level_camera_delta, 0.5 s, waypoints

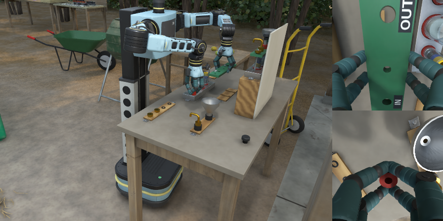R 148 505 1203, 1 100 0, 56 0 -83, 0, tips 19 -2 130, 19 5 130, -19 5 130, -19 -2 130. L 348 478 1490, 1 100 -1, -84 2 54, 50, tips 18 33 130, 19 -34 131, -19 -34 131, -19 33 131. Base. Camera 1481, 1 46 89, 100 -3 0

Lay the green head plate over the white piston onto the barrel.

R500500500500500500501t500507496i500489495m500490495r500510494 L387452525501500501485t501457480i500560458m500560458r500441459
